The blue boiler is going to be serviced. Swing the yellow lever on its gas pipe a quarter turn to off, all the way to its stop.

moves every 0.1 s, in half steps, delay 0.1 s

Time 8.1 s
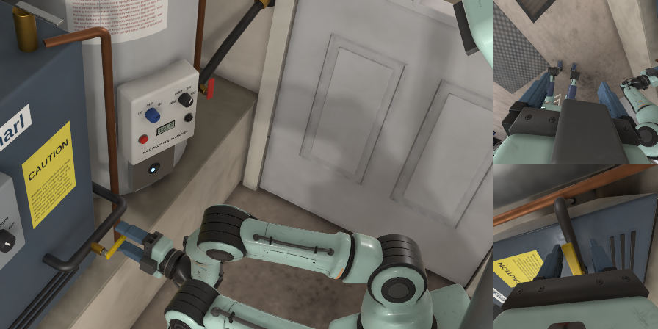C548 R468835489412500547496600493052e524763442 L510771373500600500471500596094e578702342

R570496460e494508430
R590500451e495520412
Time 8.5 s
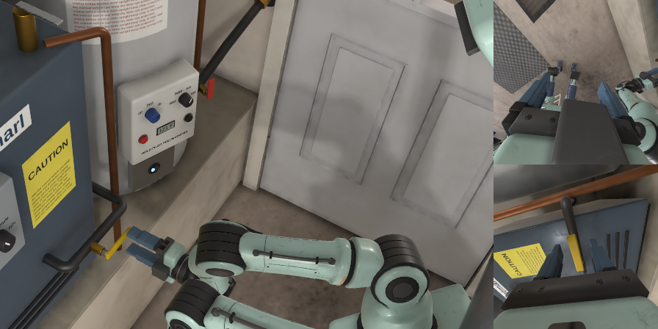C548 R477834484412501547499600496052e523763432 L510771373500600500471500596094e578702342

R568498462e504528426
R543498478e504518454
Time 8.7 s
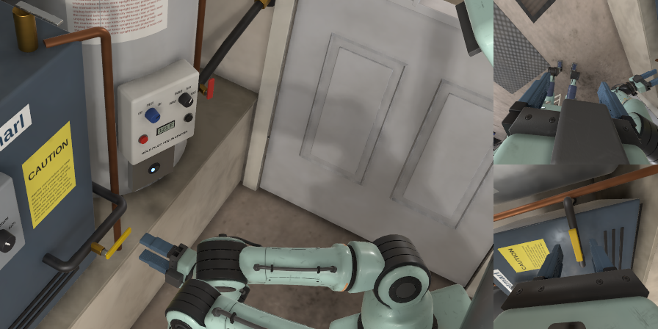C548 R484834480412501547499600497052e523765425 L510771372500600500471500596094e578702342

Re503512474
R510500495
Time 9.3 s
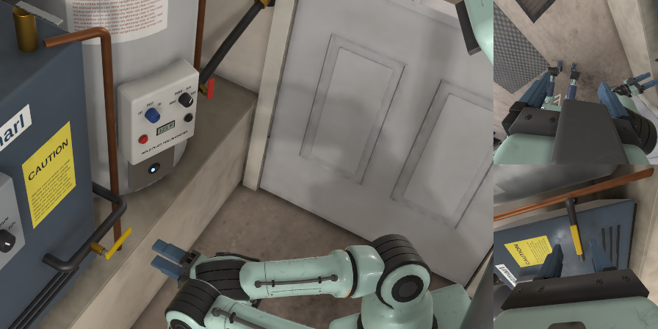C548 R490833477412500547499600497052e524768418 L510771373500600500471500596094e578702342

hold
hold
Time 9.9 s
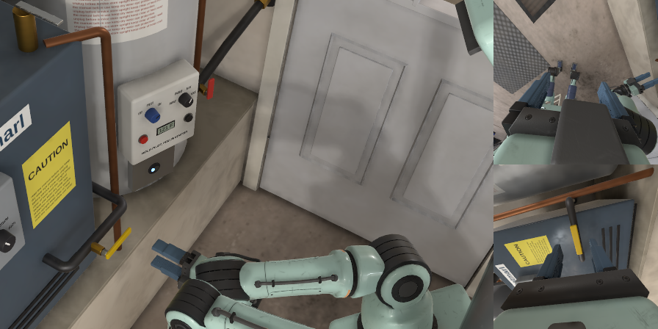C548 R490834477412500547499600497052e524768419 L510771373500600500471500596094e578702342

done
